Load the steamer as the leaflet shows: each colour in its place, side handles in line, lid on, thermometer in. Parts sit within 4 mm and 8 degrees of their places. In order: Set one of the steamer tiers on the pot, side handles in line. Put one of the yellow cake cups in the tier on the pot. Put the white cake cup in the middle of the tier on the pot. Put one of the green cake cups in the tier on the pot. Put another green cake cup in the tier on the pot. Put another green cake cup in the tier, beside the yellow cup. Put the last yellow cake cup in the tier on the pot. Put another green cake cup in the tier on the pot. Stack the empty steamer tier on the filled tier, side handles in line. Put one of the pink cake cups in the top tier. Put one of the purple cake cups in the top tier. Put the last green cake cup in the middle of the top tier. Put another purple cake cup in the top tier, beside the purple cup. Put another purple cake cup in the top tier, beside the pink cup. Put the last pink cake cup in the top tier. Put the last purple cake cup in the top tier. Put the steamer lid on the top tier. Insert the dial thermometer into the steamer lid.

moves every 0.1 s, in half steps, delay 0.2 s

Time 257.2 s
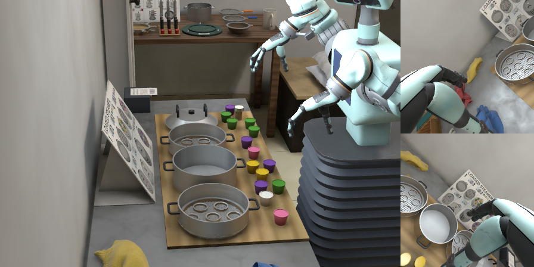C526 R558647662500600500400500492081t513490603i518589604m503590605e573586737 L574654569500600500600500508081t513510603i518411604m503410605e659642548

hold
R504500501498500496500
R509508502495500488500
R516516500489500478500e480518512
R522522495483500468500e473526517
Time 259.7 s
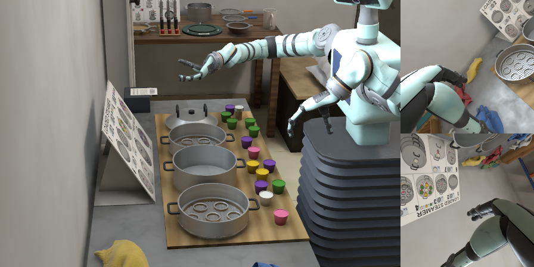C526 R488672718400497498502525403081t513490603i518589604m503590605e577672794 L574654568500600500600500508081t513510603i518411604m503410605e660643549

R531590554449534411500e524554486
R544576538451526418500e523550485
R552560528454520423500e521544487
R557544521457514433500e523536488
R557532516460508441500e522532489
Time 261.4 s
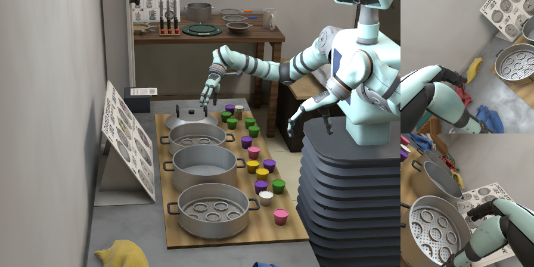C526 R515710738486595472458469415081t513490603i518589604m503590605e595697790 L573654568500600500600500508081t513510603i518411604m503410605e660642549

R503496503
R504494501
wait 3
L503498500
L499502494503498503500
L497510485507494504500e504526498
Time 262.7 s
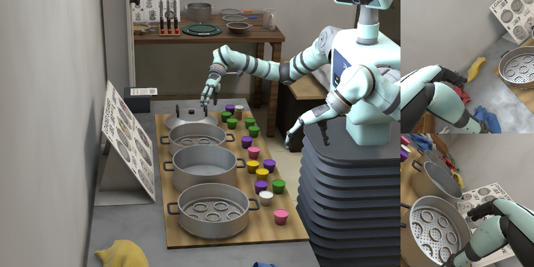C526 R515709738486595472458469415081t513490603i518589604m503590605e595698790 L570663561494599513598504517081t513510603i518411604m503410605e660655549

L439598502530496511500e456610518
L422614532528502510500e439620527
L402618569525510508500e415620537
L384616609519520508500e394614550
L375604651511530509500e380600564
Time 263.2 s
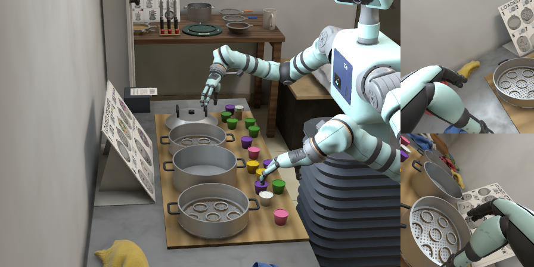C526 R515709738486595472458469415081t513490603i518589604m503590605e595697790 L551692567487591539598505519081t513510603i518411604m503410605e645685555

L376586691503538513500e370582577
L387562726496546515500
L408534748489550520500
L434510754484552523500e373520598
L460494750480554528500e383502598
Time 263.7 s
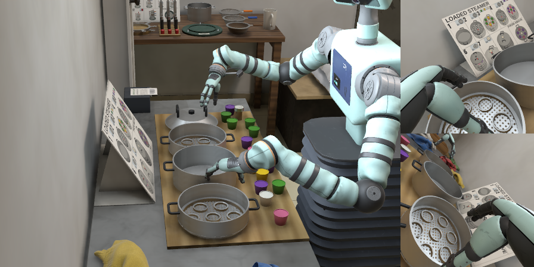C526 R515709738486595472458469415081t513490603i518589604m503590605e595697790 L522713614495589545598513486081t513510603i518411604m503410605e617702571

L487484730477552531500e400490594
L508480701479546532500e417482585
L519478666481540529500e435478573
L525480630484534526500e450478560
L525486593488526521500e466482545
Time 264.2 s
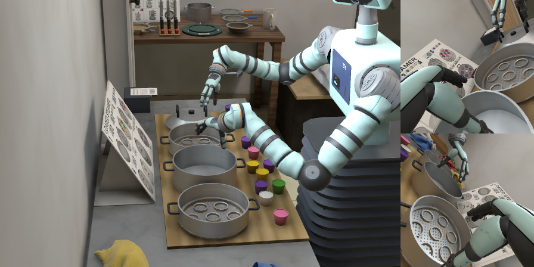C526 R515709739486595472458469415081t513490603i518589604m503590605e595697790 L516711680487595528572528437081t513510603i518411604m503410605e584701600

L517490555493516512500e480488528
L509494523498508506500
hold
L503496497
hold
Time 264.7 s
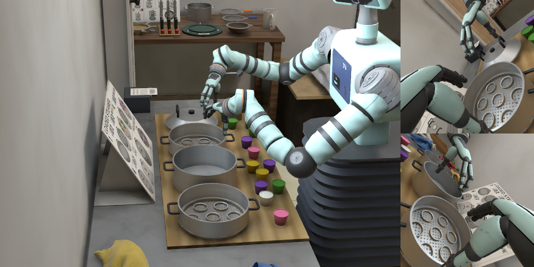C526 R515709738486595472458469415081t513490603i518589604m503590605e595697790 L520710694481595524559531426081t513510603i518411604m503410605e579699607

hold
hold
hold
L504494495
hold
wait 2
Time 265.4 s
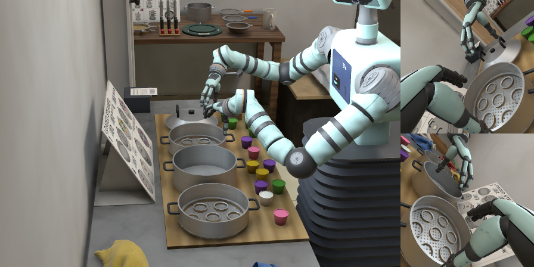C526 R515709738486595472458469415081t513490603i518589604m503590605e595697790 L520709694481595524559531426081t513510603i518411604m503410605e579699607

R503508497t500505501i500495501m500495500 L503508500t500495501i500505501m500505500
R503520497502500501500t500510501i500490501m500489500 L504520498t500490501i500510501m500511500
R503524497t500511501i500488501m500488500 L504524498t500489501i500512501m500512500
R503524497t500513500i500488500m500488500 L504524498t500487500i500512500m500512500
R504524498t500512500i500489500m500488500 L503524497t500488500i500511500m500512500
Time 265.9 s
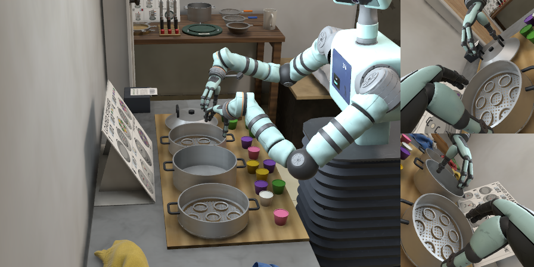C526 R515713738486595473458469415069t513498605i518579606m503580605e596699789 L520713694481595524559531426069t513502605i518421606m504420605e581700607

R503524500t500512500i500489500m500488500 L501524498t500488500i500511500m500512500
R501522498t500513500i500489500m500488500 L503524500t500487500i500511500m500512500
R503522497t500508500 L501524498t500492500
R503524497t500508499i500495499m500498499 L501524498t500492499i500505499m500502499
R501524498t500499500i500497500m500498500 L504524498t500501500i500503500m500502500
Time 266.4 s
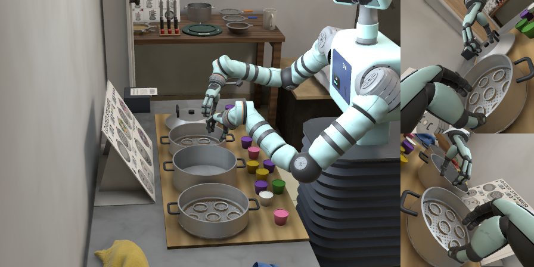C526 R515721738486595472458469415035t513516605i518563606m504563605e598702787 L520721694481595524559531426035t513484605i518437606m504437605e583703607

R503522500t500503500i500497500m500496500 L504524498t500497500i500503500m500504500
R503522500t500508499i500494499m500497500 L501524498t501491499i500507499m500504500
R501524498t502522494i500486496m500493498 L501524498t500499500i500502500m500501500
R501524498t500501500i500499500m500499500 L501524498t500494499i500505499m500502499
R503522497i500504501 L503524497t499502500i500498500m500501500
